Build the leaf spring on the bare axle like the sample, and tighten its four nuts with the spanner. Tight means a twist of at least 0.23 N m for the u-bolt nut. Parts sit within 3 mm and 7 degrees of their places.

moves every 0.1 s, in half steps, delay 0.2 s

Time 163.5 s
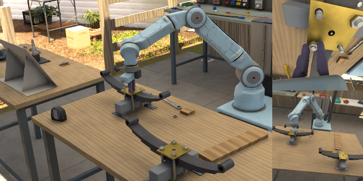C522 R482675688500600500546500589016e556597710

R504500499500532498500
R505500497500560498500
R505500497500588500500
R505500495500604500500
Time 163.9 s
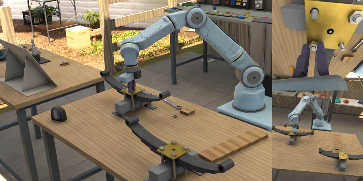C522 R483675688500600500572500569016e557597708

R504500493500608498500
R503500493500610498500
R502500491500608500500
R500500492500612500500
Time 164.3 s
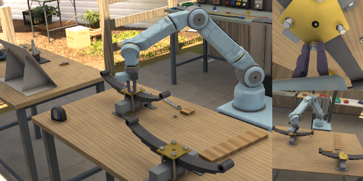C522 R483675686500600500600500495016e558596702

R498500492498610499500e503506460
R496500493498610500500e503508460
R495500495500610500500
R495502495500610498500
